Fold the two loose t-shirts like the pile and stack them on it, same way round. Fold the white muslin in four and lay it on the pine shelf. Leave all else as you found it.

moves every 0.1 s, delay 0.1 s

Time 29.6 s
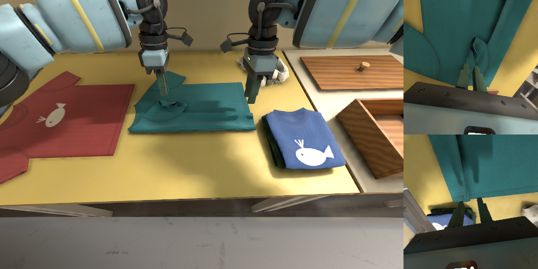C558 R537584334500597477497523597030e592522292 L471586340500598480504480402011e418532296 E500558

R499502508513499500500 L499516483513500500495e474501491
R499502507511499501500 L499520486509500500500
R500501506508500501500 L500522491504500500500
R500500504505500500500 L501517497
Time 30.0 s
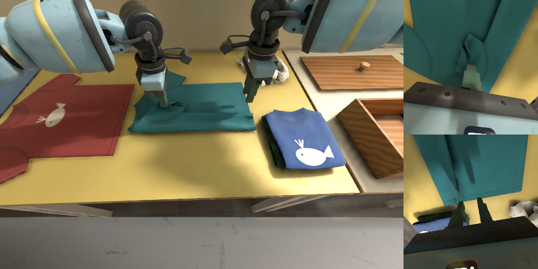C558 R537585337500600497495503600030e596520290 L471593333500600500505500400000e406533292 E500558

L500508501500500500500
R500500500501500500500 L500501505
R500500500 L500500507
L500500507
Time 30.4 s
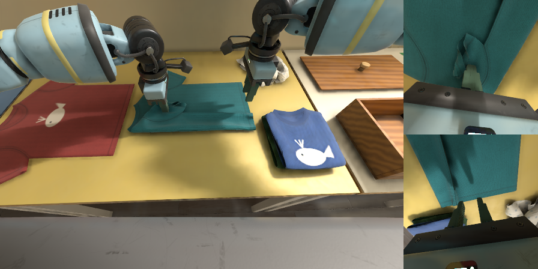C558 R537585338500600500495500600030e596520290 L471596333500600500505500400000e407534292 E500558

L500500508
L500500509
L500500509
L500500510
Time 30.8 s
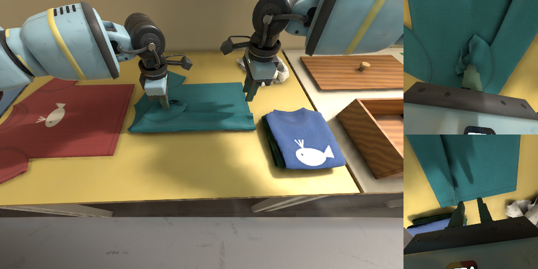C558 R537585338500600500495500600030e596520290 L471596337500600500505500400000e409534293 E500558

L500501511
L500501512
L500500512
L500500512
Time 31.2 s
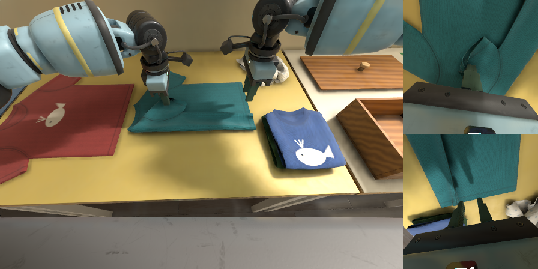C558 R537585338500600500495500600030e596520290 L471597341500600500505500400000e411535294 E500558

L500500513
L500500513
L500500513
L500500513
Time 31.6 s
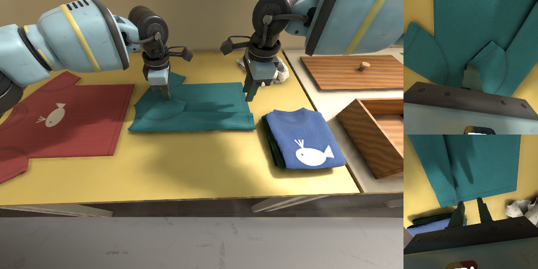C558 R537585338500600500495500600030e596520290 L471596347500600500505500400000e415536295 E500558

L501499513
L500496511
L500493509
L500491508
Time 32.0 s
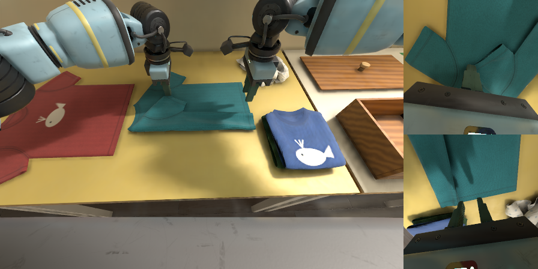C558 R537585338500600500495500600030e596520290 L471595352500600500505500400000e419535296 E500558

L500490506
L500489504
L500490502
L500491502
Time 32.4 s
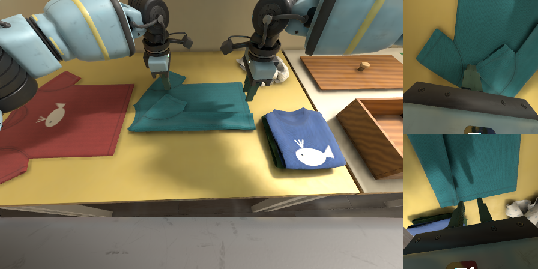C558 R537585338500600500495500600030e596520290 L471591355500600500505500400000e421534297 E500558

L500491502
L500492502
L500493501
L500494501
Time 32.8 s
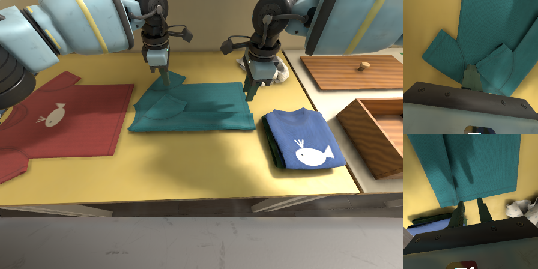C558 R537585338500600500495500600030e596520290 L471588355500600500505500400000e421532297 E500558

L500494501
hold
hold
L500500500
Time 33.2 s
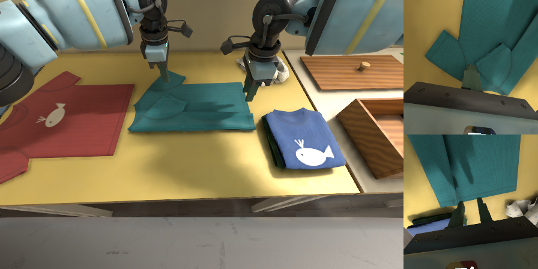C558 R537585338500600500495500600030e596520290 L471585356500600500505500400000e422531297 E500558

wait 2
B505500500
B518500500
B533500500
B543500500
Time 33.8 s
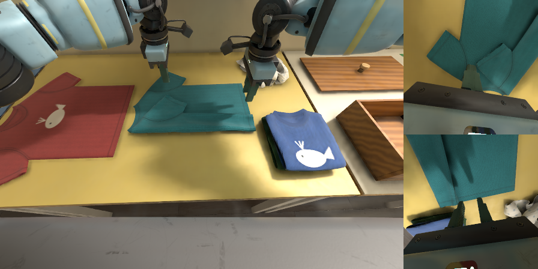C558 R537585338500600501495499600030e596520293 L471585356500600501505501400000e422531300 E500558

B542500500
B530500499
B513500499
hold
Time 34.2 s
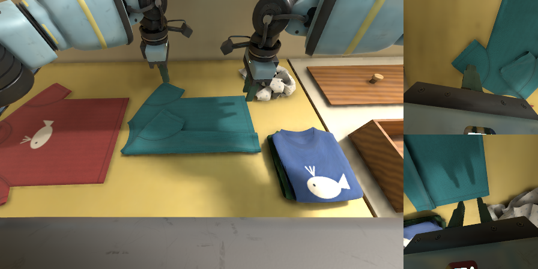C558 R537585338500600500495500600030e596520289 L471586356500600499505499400000e422531296 E500558

hold
hold
hold
hold
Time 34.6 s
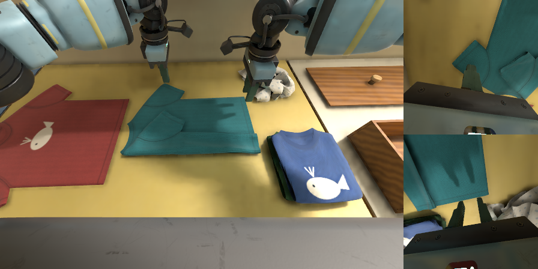C558 R537585338500600500495500600030e596520290 L471585356500600500505500400000e422531297 E500558

hold
R499504504 L499504503500500500510
R498510509 L499510506500500500519
R497515512 L499514509
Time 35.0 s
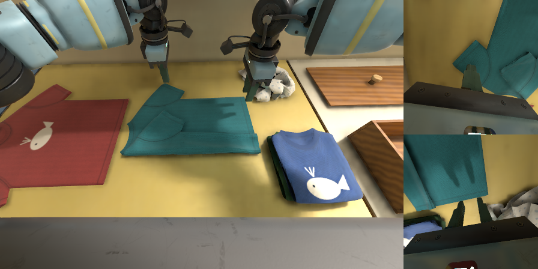C558 R536586339500600500495500600030e596520290 L471586356500600500505500400000e422531297 E500558

R496515513 L498515510500500500514
R497514512 L497513509
R497511510 L498511507
R499507506 L499507505
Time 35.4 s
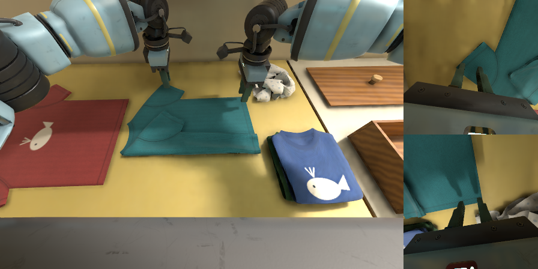C558 R535592344500600500495500600030e591525293 L470592360500600500505500400027e426535298 E500558

L500502502
hold
hold
R500502500 L500503500
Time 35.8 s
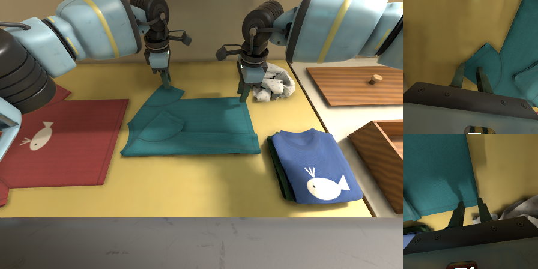C558 R535594345500600500495500600030e590526293 L470594361500600500505500400027e427536298 E500558

R500505500 L500506500
R500508500 L500508500
R500509500 L500509500
R500508500 L500509500
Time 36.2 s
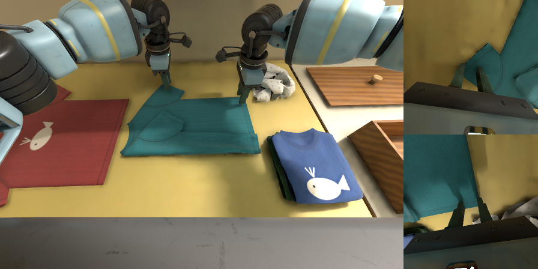C558 R535595345500600500495500600030e590527293 L470595361500600500505500400027e427537298 E500558

R500506500 L500507500
R500503500500500500497 L500504500
hold
hold
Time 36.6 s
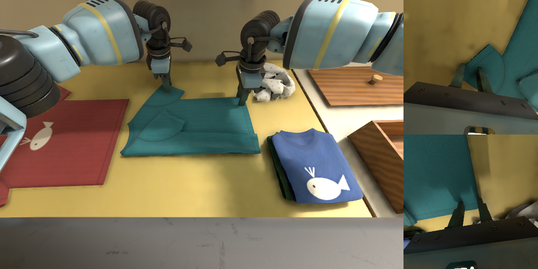C558 R535598345500600500495500600027e590528293 L470598361500600500505500400027e427538298 E500558

hold
hold
R500502499500500500496 L500502499500500500494
R500502498500500500490 L500502498500500500490
R500502498500500500496 L500502498500500500490
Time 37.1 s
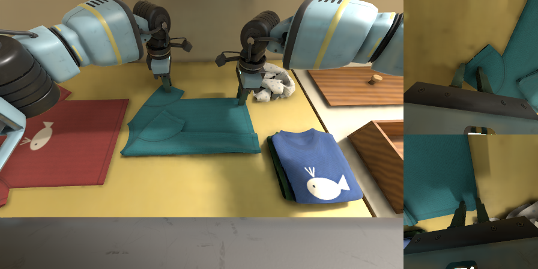C558 R535598345500600500495500600017e590528293 L470598361500600500505500400020e427538298 E500558

R500502498500500500497 L500502498500499500497
L500502498
R500502498500500500492 L500502498499500500497
R501502498 L499502498
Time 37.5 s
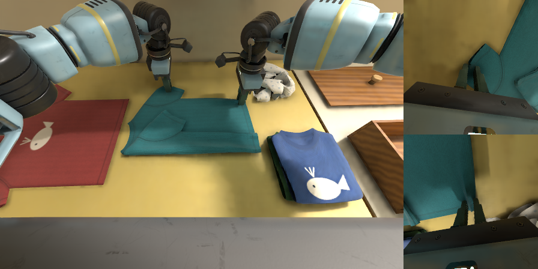C558 R535598344500600500495500600010e591528293 L470598360500600500505500400012e426538298 E500558

R501502497500500500495 L500502497500500500494
R500502497500500500495 L500502497500500500494
R500502497 L500502497
hold
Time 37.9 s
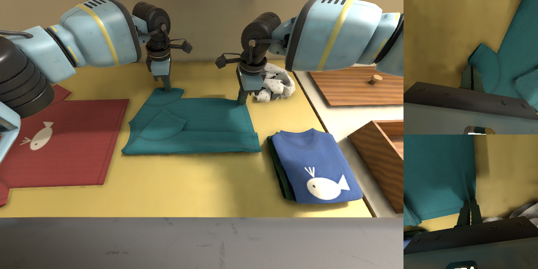C558 R535598343500600501495499600004e592528293 L470598359500600500505500400003e425538298 E500558

R501502498 L500502498
R501502499499500500490
hold
hold
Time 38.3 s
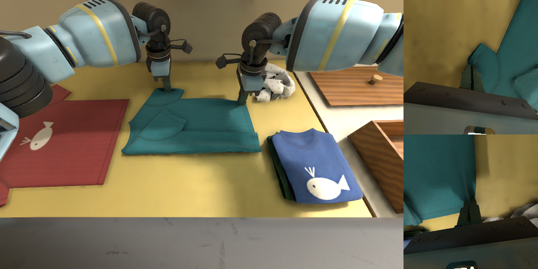C558 R535598343500600500495500600004e592528293 L470598359500600500505500400003e424538298 E500558

R500501500 L499499499
R500499499501500500500 L499495499500500500500
R500498499 L500491499501500500500
R501497499501500500500 L500489498
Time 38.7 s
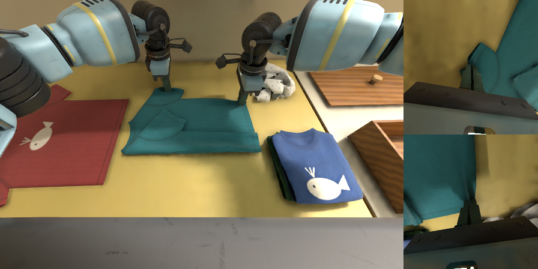C558 R535597342500600501495499600004e593527292 L470596358500600501505501400003e423537297 E500558

R500495499501500500500 L500488497501500500500
R500494499502500500500 L500487496502500500500
R500495499502500500500 L500485494502500500500
R500495498503500500500 L500484492502500500500
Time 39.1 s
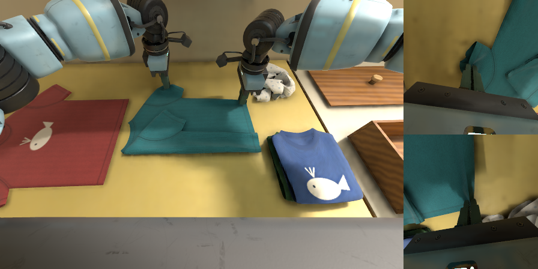C558 R535595342500600503495497600004e594526292 L470591356500600503505503400003e420534296 E500558

R500494497503500500500 L501485489503500500500
R500493496503500500500 L501484487503500500500
R500494495503500500500 L500484485503500500500
R500494494504500500500 L500485483503500500500
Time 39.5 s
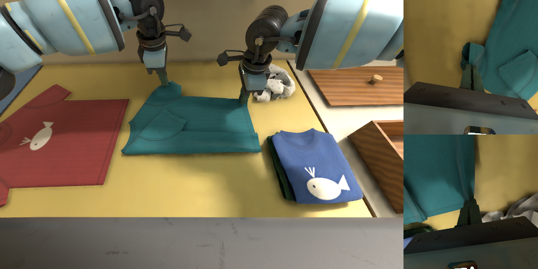C558 R535593341500600507495493600004e596524291 L470585352500600507505507400003e415531295 E500558

R500495494504500500500 L501487480504500500500
R500495494504500501500e507492495 L501488477504500500500
R500496492505500501500 L501489476504500501500
R500495491505500500500 L501491475504500501500e485490492
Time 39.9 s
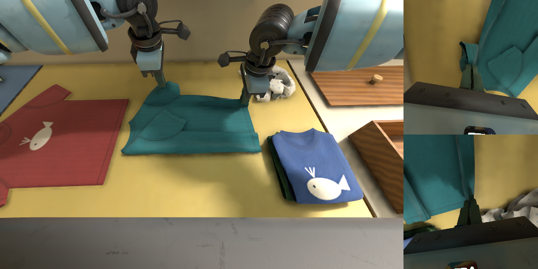C558 R535590337499599515495485599004e600520288 L470578341499599515505515401003e407526291 E500558

R500496492505500500500 L501494474505500500500e486489492
R500498492505500500500 L501497473505500500500e486494492
R500500492505500500500 L501500473504500500500
R500500493505500500500 L501502474504500500500
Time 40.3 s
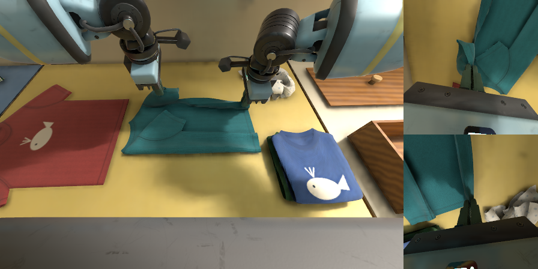C558 R535590334499598522495478597004e602519286 L471577330499598522505522403003e401523288 E500558

R500500493505499501500 L501504476505500500500
R500501493504499501500 L501507477504500500500
R500503493504500500500 L501509479504500500500
R500504494504500500500 L501511481503500501500
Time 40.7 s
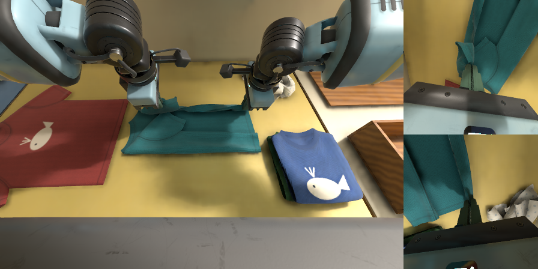C558 R535590331498596528495472596004e604518285 L471579321499596528505528404003e398524287 E500558

R500504495504500500500 L501513484503500501500
R501504496503500500500 L501513486503500500500
R500505497503500500500 L500513488502500500500
R500505498503500500500 L500514491502500500500e499502500
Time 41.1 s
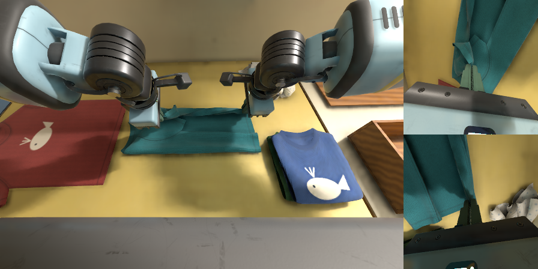C558 R535592329498594533495467594004e606519284 L472585314499594533505533406003e396526287 E500558

R500504498502500500500 L500514493502500500500e502504501
R500504498502500500500 L500512495502500500500e501506501
R500504499502500500500 L500512496
R500503499 L500510498501500500500
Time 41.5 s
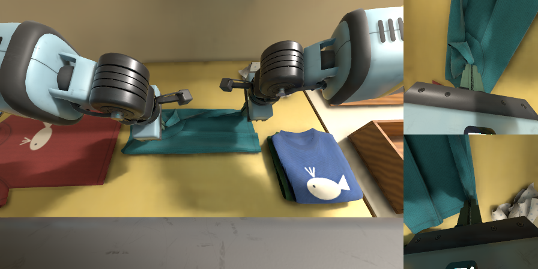C558 R535594328498593536495464593004e606520284 L472590311498593536505536407003e397529287 E500558

R500504499501500500500 L500510498501500500500
R500503500 L500508499501500500500
L500505500
hold
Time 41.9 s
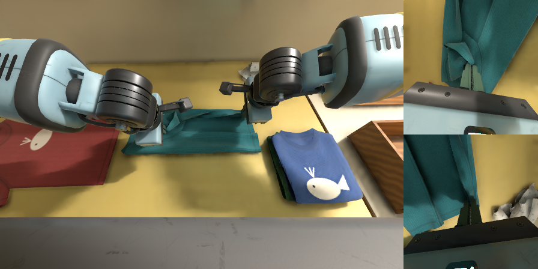C558 R535595328498593537495463593004e606520285 L472594311498593537505537407003e397531287 E500558

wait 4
L500500497
R500501499 L500500493
L501500492
R501500499 L501500493
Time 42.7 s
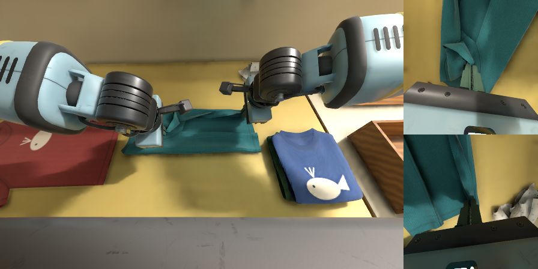C558 R535595328498593537495463593004e606520285 L472594309498593537505537407003e397531287 E500558

L500500495
L500500498
hold
hold
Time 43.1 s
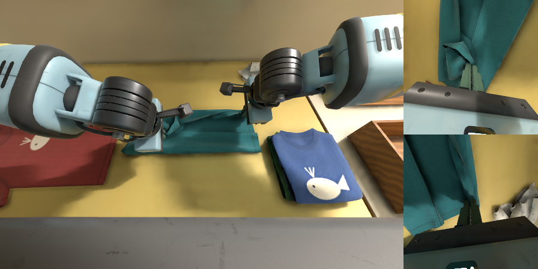C558 R535595327498593537495463593004e607520284 L472594307498593537505537407003e397531287 E500558

R500500500500500500510 L500500500500500500511
hold
L500499500
hold
R500499500500500500508 L500499500500500500508
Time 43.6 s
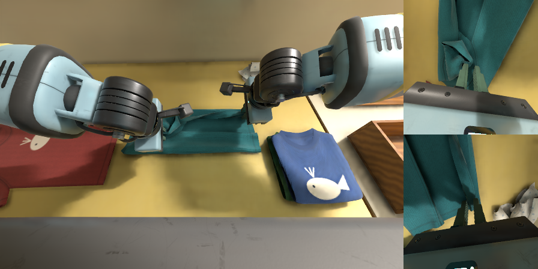C558 R535595327498593537495463593014e607520284 L472594307499593537505537407014e397531287 E500558

R500499499498500500500 L500500499498500500500
R500500498495500500504 L500500499495500500504
R500500497492500500500 L500500497492500500500
R500500495489500499500 L500500494489500499500
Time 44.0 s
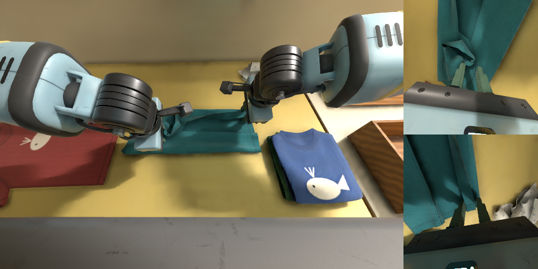C558 R535595327498595532495467594026e606520285 L472594307498595532505532406026e397531287 E500558

R500500493487500499500 L501500493487500499500
R500501493486500499500 L501500494486500499500e500497500
R501501492485500499500 L501500493486500499500e502500501
R500500491486500500500e493500503 L500500491486500499500e500502500
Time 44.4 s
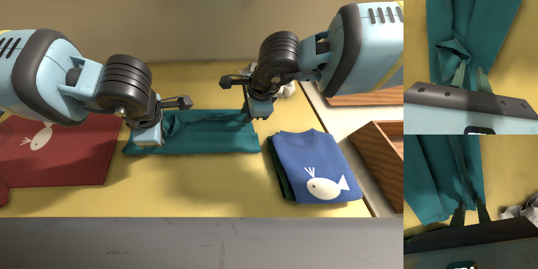C558 R535595324500599514495486599026e604521286 L472594304500599514505514401026e397531287 E500558

R500498490490500500500e495498502 L500498490489500500500
R500495491494500499500 L500495491494500500500
R501490491 L501490491
R500480492 L500481491
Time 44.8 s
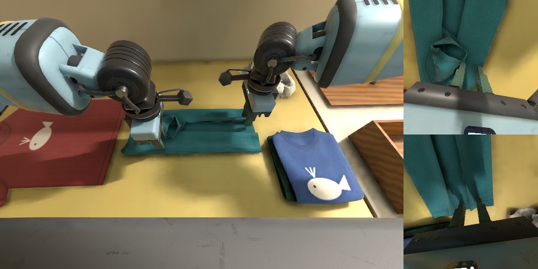C558 R535593320500600500495500600026e603519286 L472592300500600500505500400026e397530287 E500558

R501474493 L500474492
R501471495 L500471496
R500478498 L500478498
R500491499 L500490500
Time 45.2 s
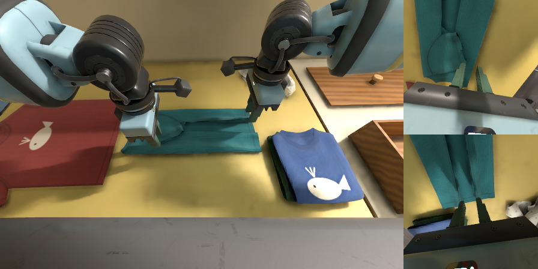C558 R536582317500600500495500600026e605514284 L472581297500600500505500400026e396525286 E500558

hold
R500500501
hold
E497490
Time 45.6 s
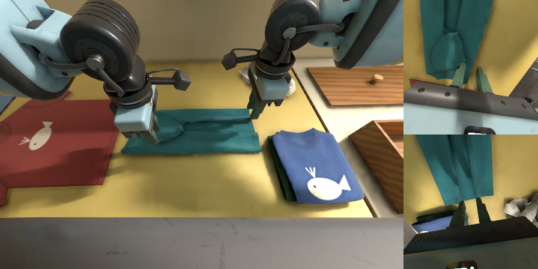C558 R536581317500600500495500600026e604514284 L472579297500600500505500400026e396524286 E500558

E490465
E481431
E472400
E467382
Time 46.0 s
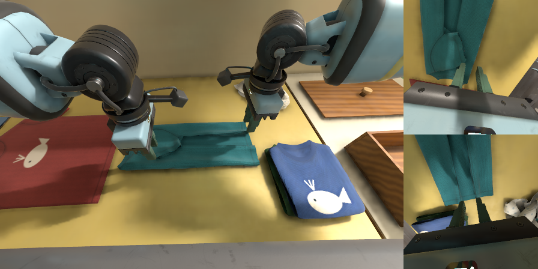C551 R533583317500600500491500600026e603517285 L470582295500600500508500400026e394527281 E498551

E466380
E471396
E480428
hold
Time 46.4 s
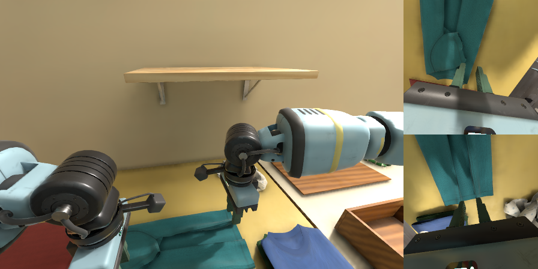C523 R521594316500600500478500598026e594528295 L461593286500600500522500402026e388538262 E490523

hold
hold
hold
hold
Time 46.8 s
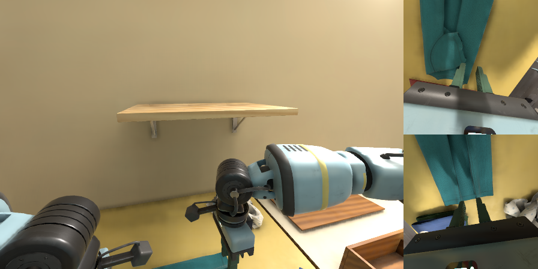C515 R517597317500600500474500597026e591531298 L459596284500600500525500403026e387541258 E488515

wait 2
E503510
E510535
E519568
E528599
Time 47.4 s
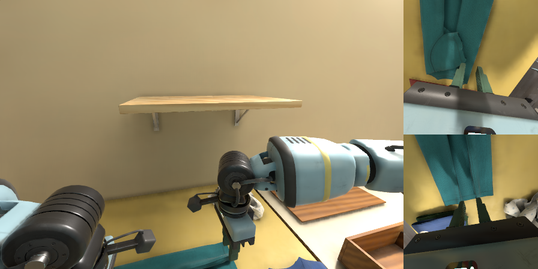C522 R520595316500600500478500597026e594528295 L461593286500600500522500402026e388538261 E490522

E533618
E533620
E529604
E520572
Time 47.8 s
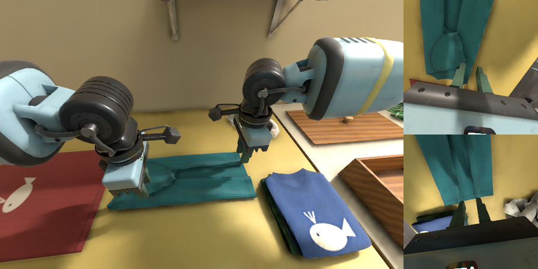C547 R531585316500600500489500599026e602518287 L469583293500600500510500401026e394528278 E497547

hold
hold
hold
hold
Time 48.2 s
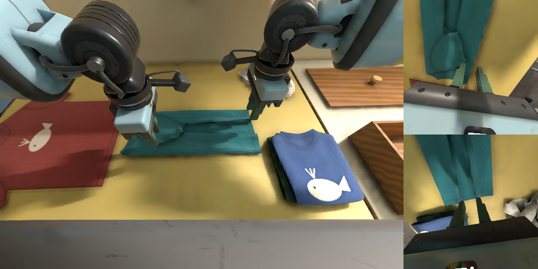C558 R536581317500600500495500600026e604514284 L472580297500600500505500400026e396524286 E500558

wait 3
B500498500
B500492500
B500484500
B500476500
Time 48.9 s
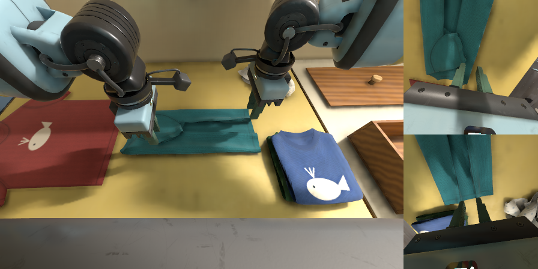C558 R536581317501600500495500600026e606514284 L472580297500600500505500400026e398524286 E500558

B500471500
B500469500
B500469500
B500471500
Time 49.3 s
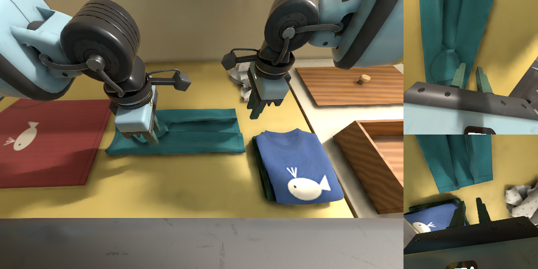C558 R536581317500600500495500600026e606514284 L472580297500600500505500400026e398524286 E500558

B500475500
B500482500
B500489500
hold
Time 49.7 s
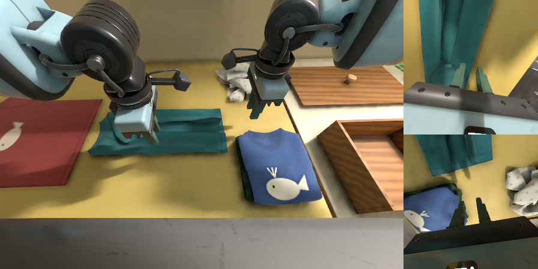C558 R535581317500600500495500600026e604514284 L472580297500600500505500400026e396524286 E500558

hold
hold
hold
hold
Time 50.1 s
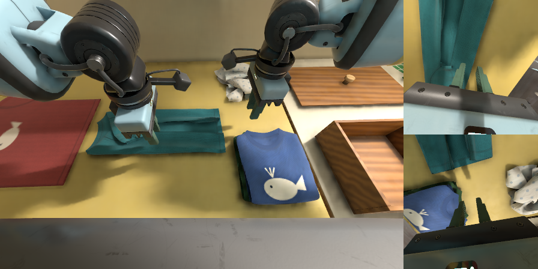C558 R536581317500600500495500600026e605514284 L472580297500600500505500400026e396524286 E500558

R500499498500497500500 L501500504500497500500
R499499495501495500500 L501499507500495501500
R499498493502493500500 L501499510499493501500
R498498493502491500500 L502498511499492501500
